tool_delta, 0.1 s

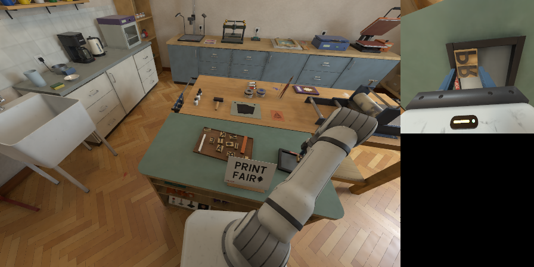R 638 734 489, 0 100 0, -41 0 -91, 54. Base. Camera 769, 0 73 69, 100 0 0

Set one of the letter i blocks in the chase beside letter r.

R495500486500500501500 B500500500
